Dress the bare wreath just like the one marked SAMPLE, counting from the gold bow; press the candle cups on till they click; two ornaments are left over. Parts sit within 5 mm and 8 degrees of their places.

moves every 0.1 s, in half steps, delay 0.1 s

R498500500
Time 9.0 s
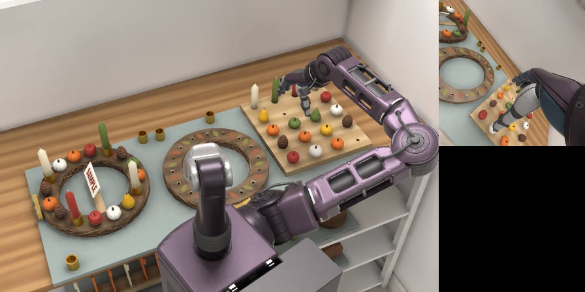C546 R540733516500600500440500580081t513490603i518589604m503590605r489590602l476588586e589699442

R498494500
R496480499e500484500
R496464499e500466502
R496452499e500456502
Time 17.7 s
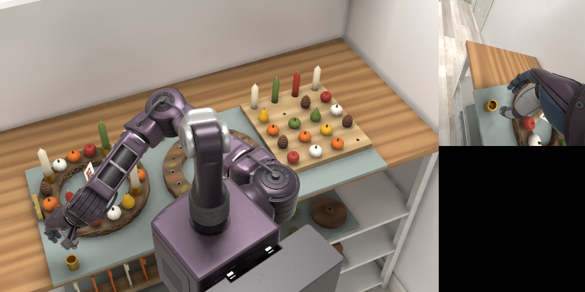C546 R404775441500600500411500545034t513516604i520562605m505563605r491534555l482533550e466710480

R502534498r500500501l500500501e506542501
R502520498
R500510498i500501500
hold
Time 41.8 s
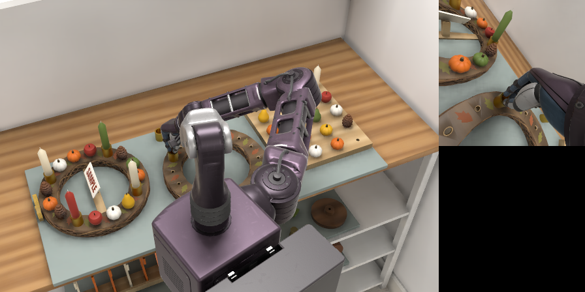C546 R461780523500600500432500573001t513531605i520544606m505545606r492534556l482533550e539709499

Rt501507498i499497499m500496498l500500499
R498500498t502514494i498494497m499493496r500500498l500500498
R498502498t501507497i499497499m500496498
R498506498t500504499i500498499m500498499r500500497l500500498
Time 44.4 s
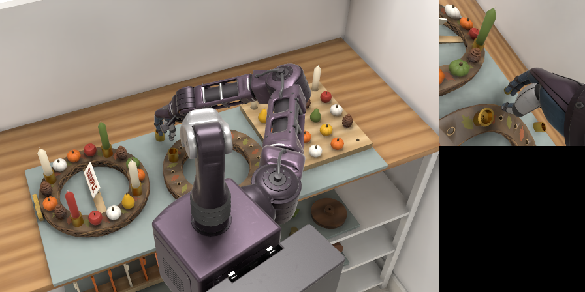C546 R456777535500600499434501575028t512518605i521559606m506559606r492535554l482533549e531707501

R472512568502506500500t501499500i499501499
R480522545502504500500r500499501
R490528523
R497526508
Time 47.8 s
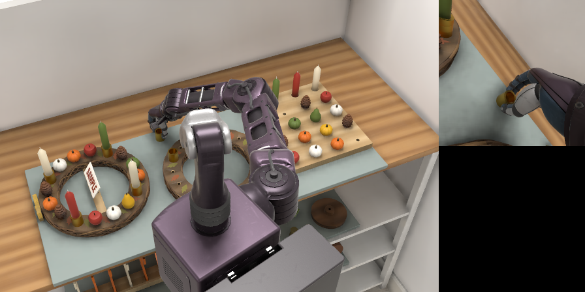C546 R449792551500600500438500578025t513520605i520557605m506557606r492533556l482533550e515718501

Ri498488497l501500498
Rt502525491i498486496m500486495r500500498l501500498
Rr500500498
Rr500500498l500500498
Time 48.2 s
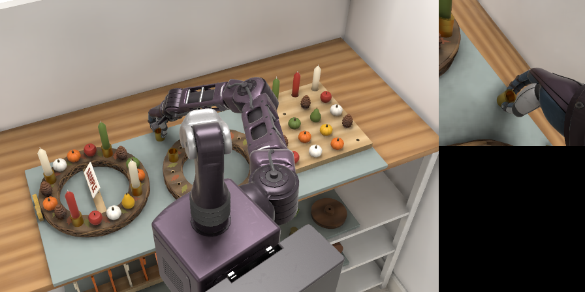C546 R449792551500600500438500578021t513523604i519557605m505556605r492533553l483533547e515718501

Rm499487495r500500498l500500498
Rt502524491i499487496m499488495r500500498
Rt502523492i499488496r500500498l500500498
R501488496t502522492m500489495
R503468496t501521493r499501498l500501499
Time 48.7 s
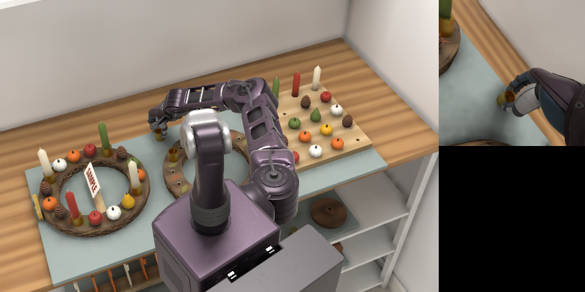C546 R449792551500600500438500578021t513522604i520557605m505556605r492533549l482533545e515718501

R517446497i499489497
R540430493
R571434490
R595456488
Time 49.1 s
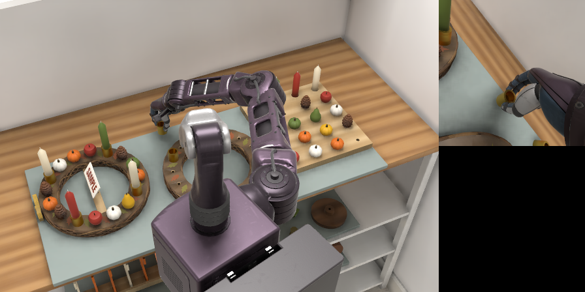C546 R453783551500600500438500578021t513522604i520556605m506555605r491534548l482534543e521712501

R612478487e601476481
R614492486e602488473
R614498486e597496468
R610500487
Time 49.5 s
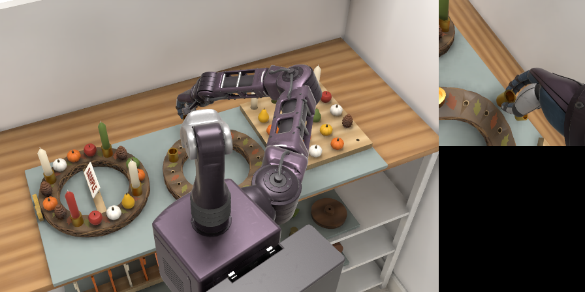C546 R474777549499600500438499578021t513522604i521556605m506556605r491534548l482534543e542708498

R597504489
R575508491
R546514492
R521516496
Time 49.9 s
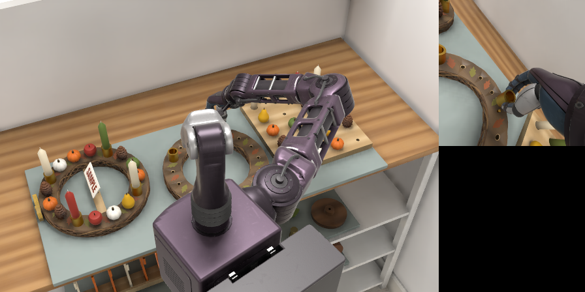C546 R494778548499600500438499578021t513522604i521556605m506556605r491534548l482534543e558709492

R507514497
hold
Rt503521493i498489497m499490496r500501499l500501499
hold
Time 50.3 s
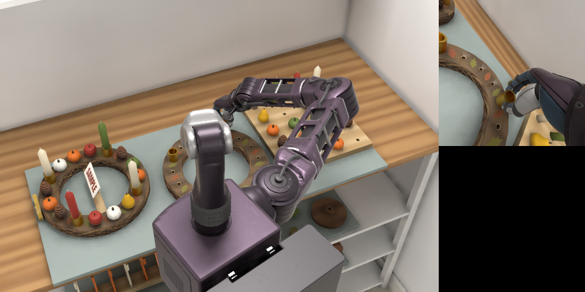C546 R497781547500600500438500578021t513522604i521556605m506556605r491534548l482534543e559710491

hold
hold
hold
hold
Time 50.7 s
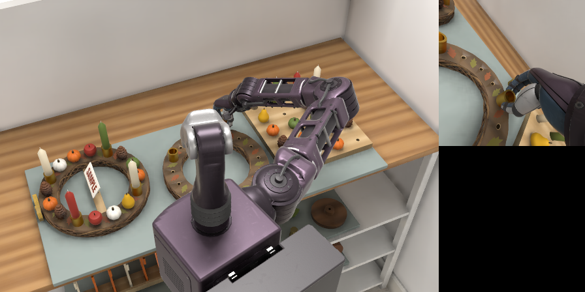C546 R497781547500600500438500578021t514522604i520557605m505555605r492535547l482535543e559710491

R498504498
R498508498
R498510498
R500506500
R500506500
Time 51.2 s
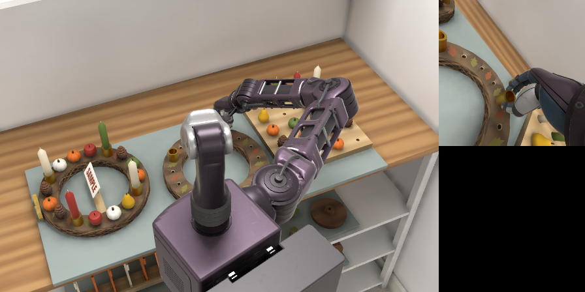C546 R496782547500600500438500578021t514522604i520557605m505555605r492535547l482535543e559710491

R498506498
R498506498
R498506498
hold
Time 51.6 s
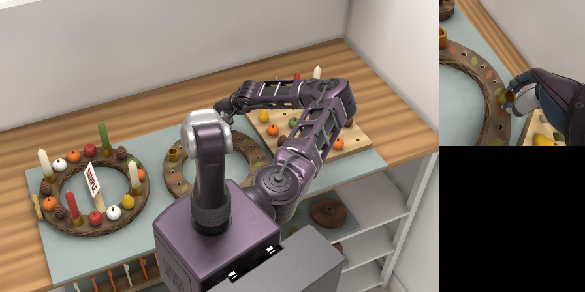C546 R497784548500600500438500578021t514522604i520557605m505555605r492535547l482535543e558710491

hold
Rt501521493r500501500
hold
hold
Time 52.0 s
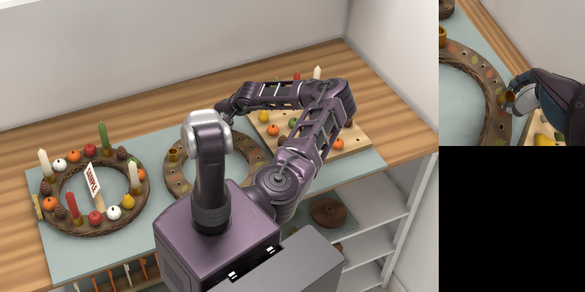C546 R497784548500600500438500578021t514522604i520557605m505555605r492535547l482535543e558711492

Rt500511497i499494498m500495498
Rt501500500i500501500m500499500r500499500
Rt500498500i500502500m500502500
Rt500498500i500503500m500503500
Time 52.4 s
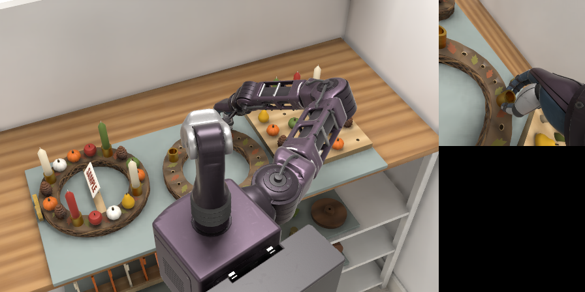C546 R496784548500600500438500578024t514520604i520557605m506556605r492535547l482535543e558711492

hold
Ri500501500
R498496498
R500488498
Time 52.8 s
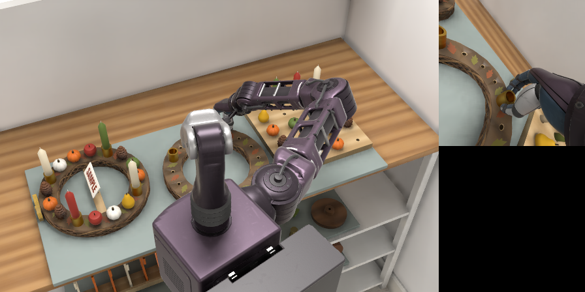C546 R496784548500600500438500578028t513519604i520560605m506559605r492535547l482535542e558711492

R499482496i500499500
R499478496
R499482496
Rr500500503l500499501
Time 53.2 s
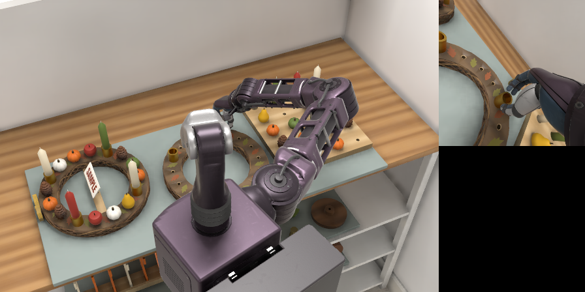C546 R496781548500600500438500578027t513519604i520559605m506559605r492535547l482535542e559710491

Rr500499503l500498504
Rr500499506l500499503
Rl501499505
Rt499505500i500495500m500495500r500500505l501499505
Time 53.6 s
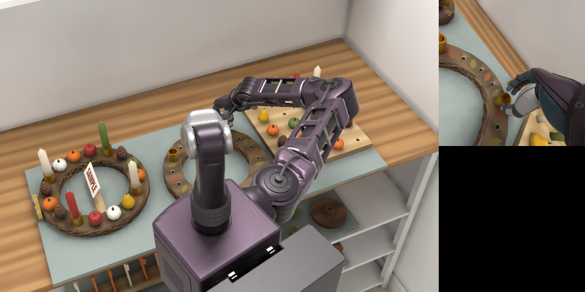C546 R496780547500600500438500578027t513519604i520559605m506559605r492534552l482534546e559710491

hold
Ri500495500m500495500
Rt500504500i500495500m500495500
Rt500504500i500495500m500495500
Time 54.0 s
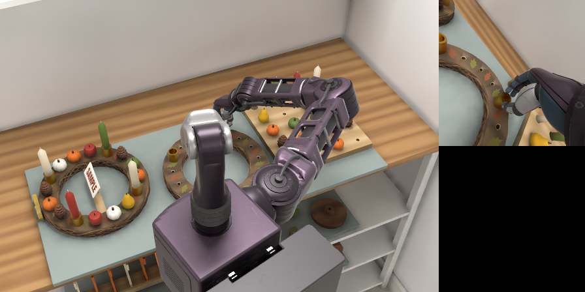C546 R496780547500600500438500578018t513524604i520554605m506554605r492534555l482533550e559710491

Rt500504500i500495500m500495500
Rt500504500i500495500m500495500
Rt500504500i500495500m500495500
Rt500504500i500494500m500494500
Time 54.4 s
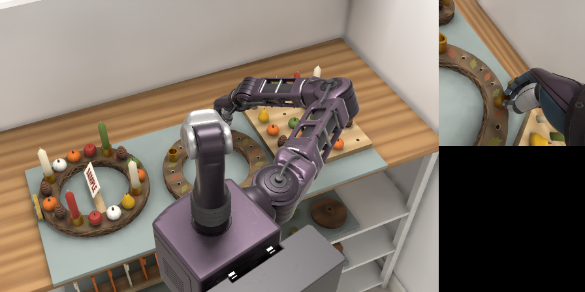C546 R496780547500600500438500578007t513528604i520548606m506548606r492534555l482533550e559710491

Rt500504500i499495500m500495500
Rt500505500
Rt500505500
Rt500505500
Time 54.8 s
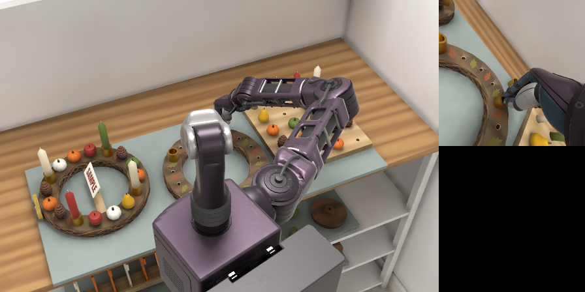C546 R496780547500600500438500578000t513533605i520543606m506542606r492534555l482533550e559710491

Rt500506498i499496499m499496498l500500499
R498500498t501511496i499494498m499494497r500500498l500500498
R498506498t500504498i500497499m500497498
R498512498t500503499r500500497l500500498
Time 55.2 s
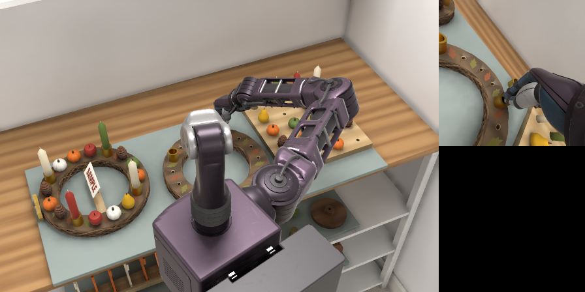C546 R496780547500600500438500578000t513536604i520542605m505541605r492534554l482533549e559710491

R500516498m500499499l500501498
R501520496r500501498
R502526498
R504526499
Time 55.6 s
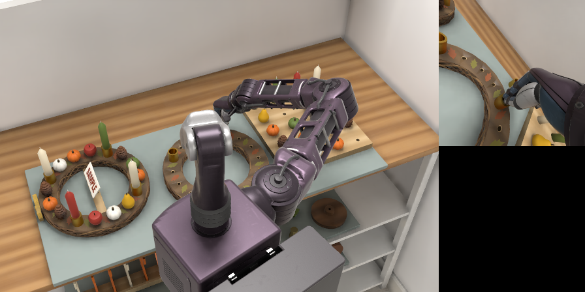C546 R496781547499600501438499578000t512534605i520540605m505541604r492534552l482533547e559710491

R503520496
R503512496i500501500
R503502496
R503492496
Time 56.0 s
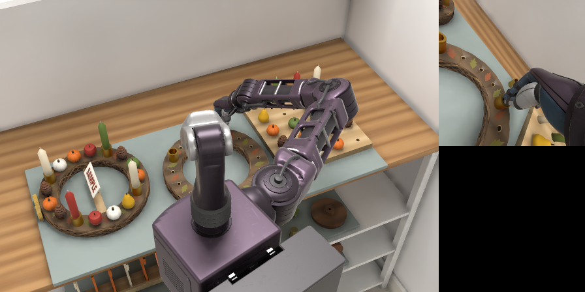C546 R496781548499600501438499578000t512533605i519539605m505541605r492535552l482534547e559710491

R501490496
hold
hold
hold
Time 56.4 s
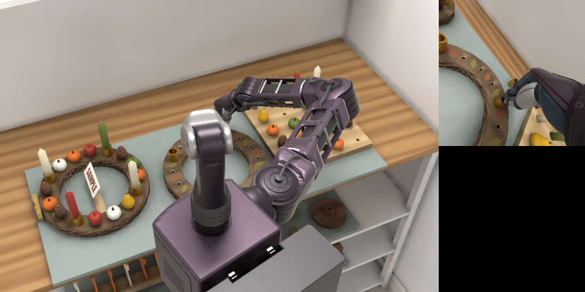C546 R497780547500600500438500578000t512534605i519540605m505541605r492535552l482534547e559710491

R498498498
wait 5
Rt500504498
hold
hold
hold
R498482498t500503499i501503501m500501500
R498466498t500494500i502511502m500509501r500500501l500500501
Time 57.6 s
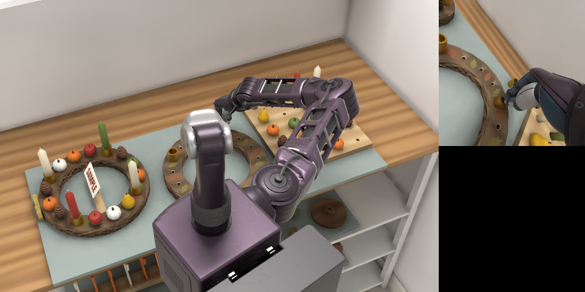C546 R497780547500600500438500578000t512533604i519539605m505541605r492535552l482534547e560710491

R498460498t500484501i502521502m501519501r500499503l500499502
R500468498t500481500i501522500m500520500r500499504
R500480498t501486500l500499502
Ri499508499
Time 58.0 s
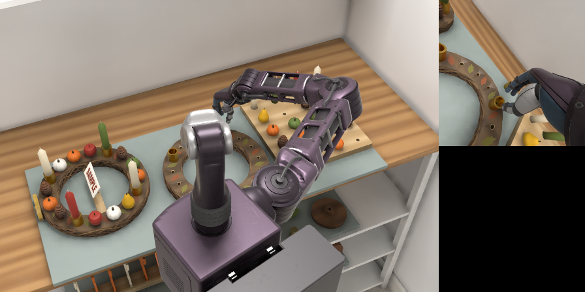C546 R497773547500600500438500578028t512519605i521558606m506560605r492534555l482533549e561708490

Ri499503499
Ri499501500
hold
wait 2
R498498498 B500496498
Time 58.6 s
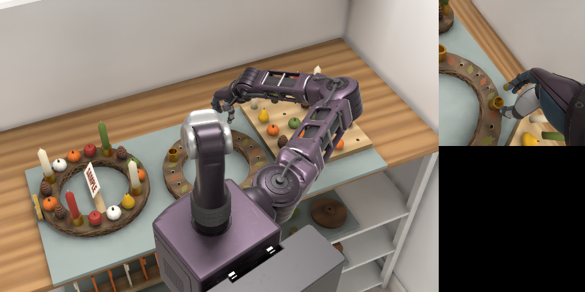C546 R497773547500600500438500578036t513515604i520564606m505563605r492534556l482532550e561708489

B500488495
B499478491
B499469487
B499462483
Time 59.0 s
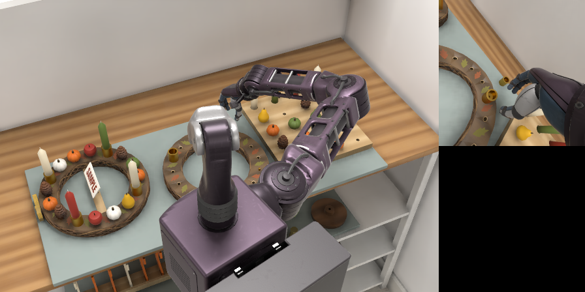C546 R504772551500600500439500579036t513515604i520564606m505563605r492534556l482532550e567708491

B499456480
B498451479
B498446477
B498444476
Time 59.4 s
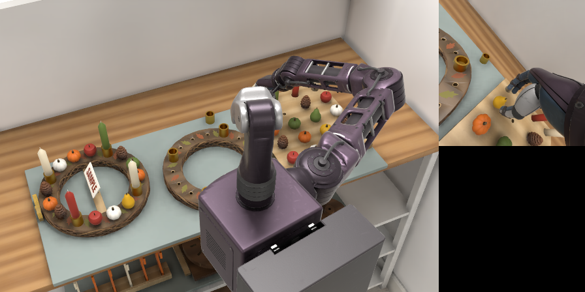C546 R530773561500600500444500583036t513515604i520564606m505563605r492534556l482532550e587708497

B498442474
B498443475
B498445476
B498448477
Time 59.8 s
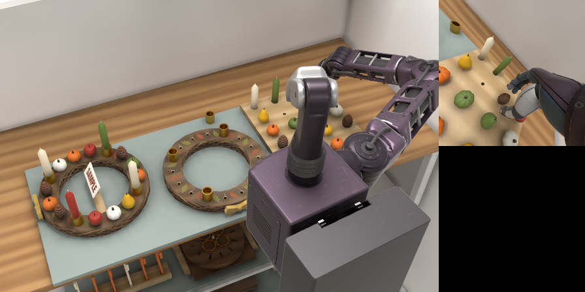C546 R564773572500600500450500587036t513515604i520564606m505563605r492534556l482532550e615708504

B498453479
B498458482
B499464485
B499472488
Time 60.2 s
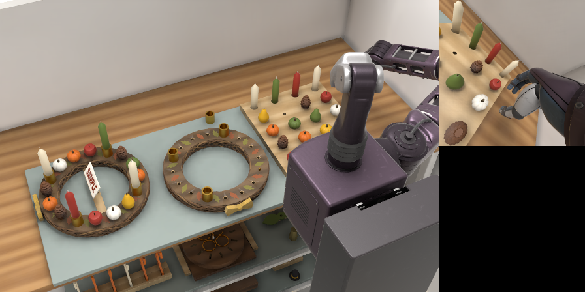C546 R591773578500600500456500590036t513515604i520564606m505563605r492534556l482532550e640708508

B500482492
B500491496
hold
hold
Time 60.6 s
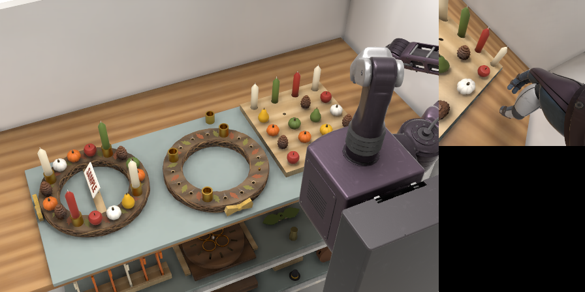C546 R600773580500600500457500590036t513515604i520564606m505563605r492534556l482532550e650708509

hold
hold
hold
hold
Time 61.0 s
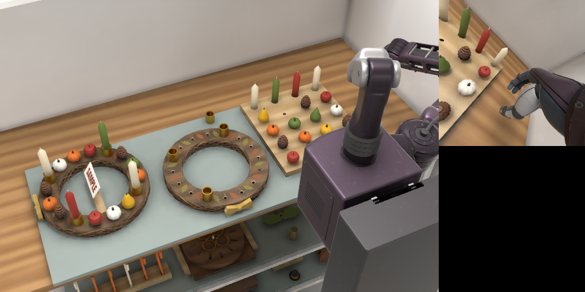C546 R600773580500600500457500590036t513515604i520564606m505563605r492534556l482532550e650708509

hold
R496496498
R492480496
R482464497500498500500
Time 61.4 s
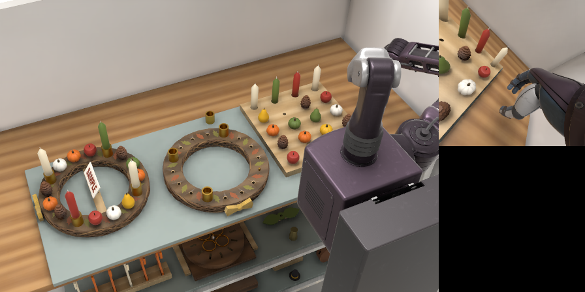C546 R600772580500600500457500590036t513515604i520564606m505563605r492534556l482532550e650708509

R450458495500496500500
R415466491500494500500
R393480490500492500500
R385492489500492500500
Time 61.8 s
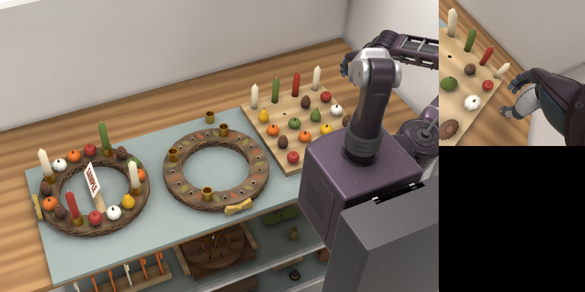C546 R588765579499600500455500589036t513515604i520564606m505563605r492534556l482532550e647706512

R381498489500492500500e433484550
R381500489500492500500
R383498489500490500500
R383498487500490500500
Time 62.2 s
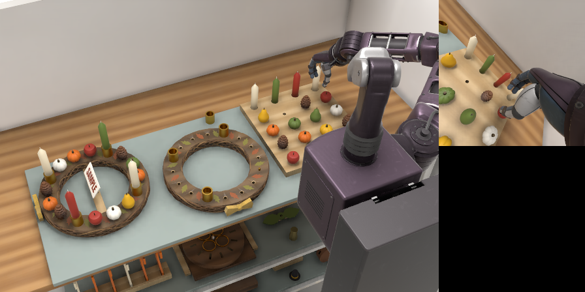C546 R564765577500600500449500586036t513515604i520564606m505563605r492534556l482532550e634703521

R383498487502490500500
R381498487502490500500
R383498489500490502500
R385500489500492502500e405498521
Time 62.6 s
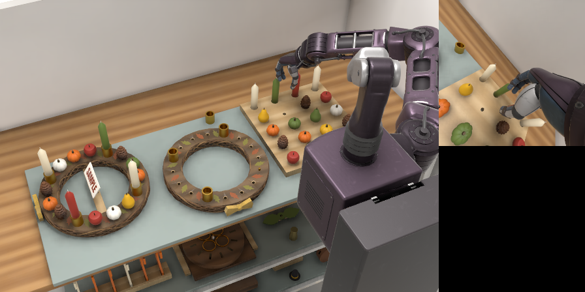C546 R540765574500600500443500582036t513515604i520564606m505563605r492534556l482532550e616702529

R385498489502492500500
R383498487502490500500
R383498487500490500500
R385500489500492502500
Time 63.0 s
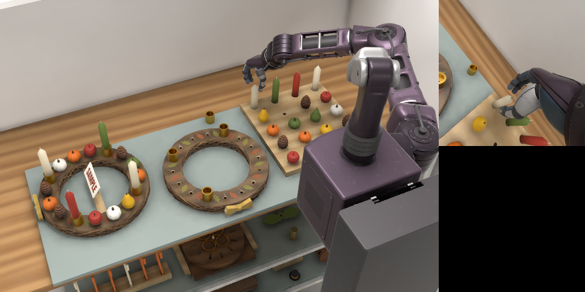C546 R517765572500600500438500578036t513515604i520564606m505563605r492534556l482532550e595703532

R387508488502492502500
R391522488502492500500
R405548489502492500500
R425566492502494500500
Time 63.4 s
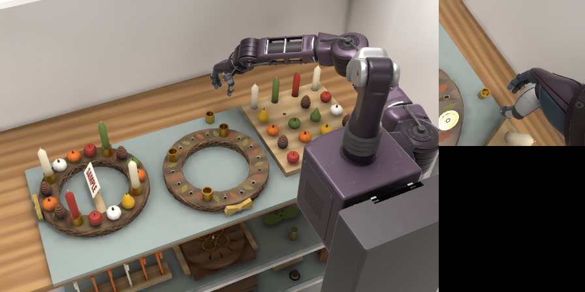C546 R494768570500600500434501575036t513515604i520564606m505563605r492534556l482532550e574707529

R458570496502496502500
R482558497502496502500
R498542500
R500526498
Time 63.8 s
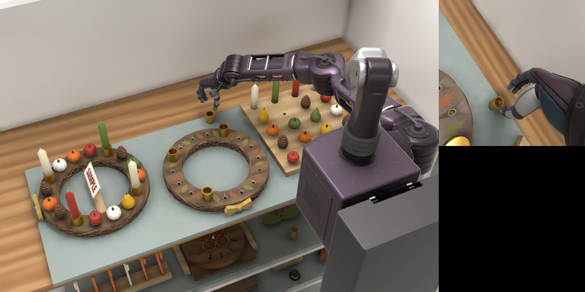C546 R486781569500600500431500572036t513515604i520564606m505563605r492534556l482532550e562718525

R500512500
R500504498
hold
hold
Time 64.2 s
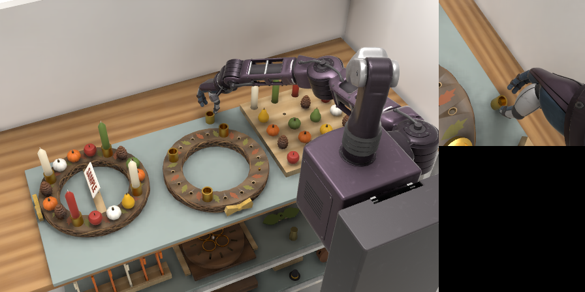C546 R486783569500600500431500572036t513515604i520564606m505563605r492534556l482532550e561720524

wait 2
R500502498
R500512498
R500526500
R500532500
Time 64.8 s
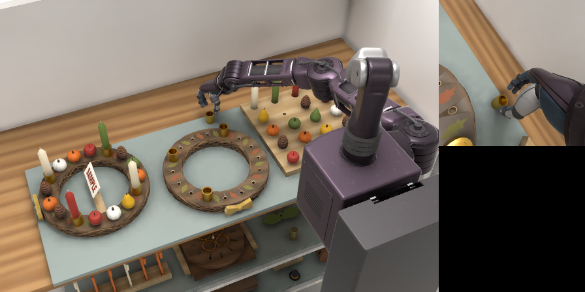C546 R486785569500600500431499572036t513515604i520564606m505563605r492534556l482532550e561721524

R498532498
R498524496
R500518496
R500508498
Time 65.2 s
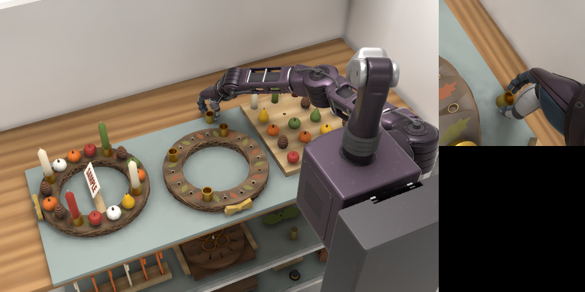C546 R486791569500600500431500572036t513515604i520564606m505563605r492534556l482532550e559725522

hold
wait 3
R500500498t500505500i500494500m500495500
hold
R500500498t500505500i500494500
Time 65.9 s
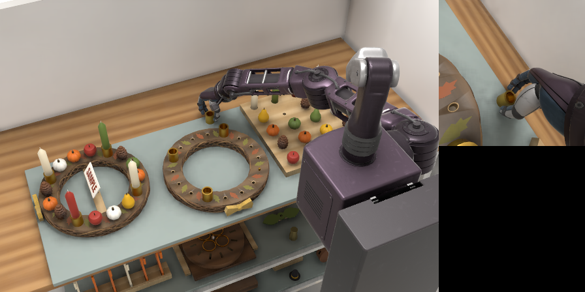C546 R486792569500600500431499572035t513515604i520563606m505562605r492534556l482532550e558726521

Rt500504500i500494500m500496500
Rt500504500m500496500
Rt500504499i500497499m500499500
Rt501514496i499493497m500495498r500500498l501501499
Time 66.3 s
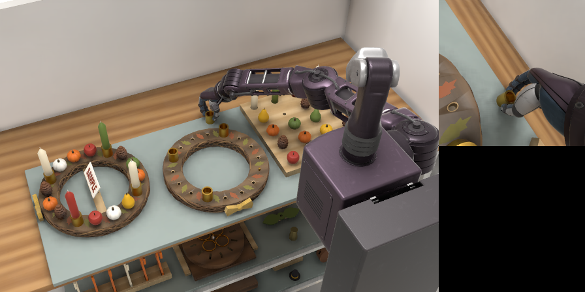C546 R486792569500600500431499572025t513519605i520557606m505557605r492534556l482532550e558726521

R500496498t502523492i498488496m500491496l501501498
R500478496t503525491i498487496m499489495r500500497
R504454492t503525491i498486495m499488495l500500498
R513428479500498500500i498485495r500500498l500500498
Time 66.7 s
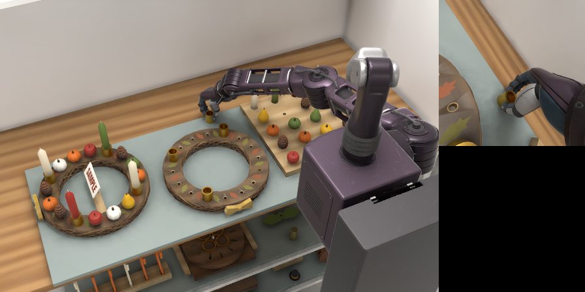C546 R486791569500600500431500572022t513522604i520556605m505557605r492534554l482533548e559725522

R524414461500494500500r500500498
R538422434500492500500i498486496r500500498l500500498
R551444413500492498500
R558468400498492498500r500500498l500501498
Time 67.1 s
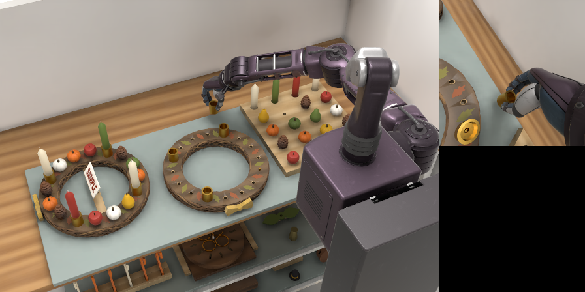C546 R490776562499600501429499570021t513522604i520555605m505556605r492534551l482533546e570712528

R558486396498492498500
R560496394498492498500t502524492m500489496r500500498
R560500394498492498500e554486505
R560502394498492498500t502523492i499487496r500501499l500501499e548492503
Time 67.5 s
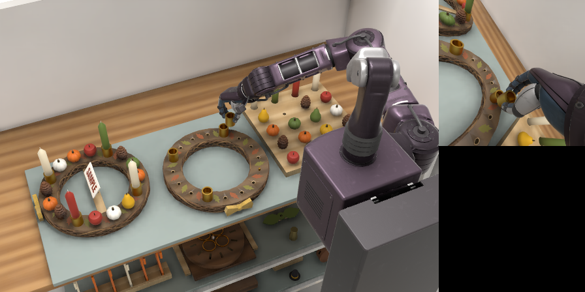C546 R503771542499600501425499566021t513522604i519556605m505556605r492534549l482534544e585705532

R558502395498492498500e538500502
R556508397500492500500t503522493m500490496r499501499e532506502
R555518403500492500500i498488496r499501499e522518501
R540532428498494498500t503521493
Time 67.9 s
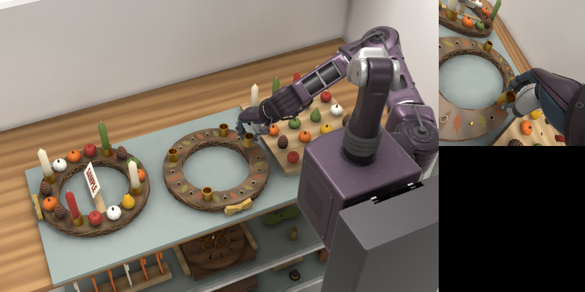C546 R514772524499600501422499563021t512522604i520555605m505556605r492534548l482535543e593705532

R522540457r500501499
R507536482
R502528492
R500514498
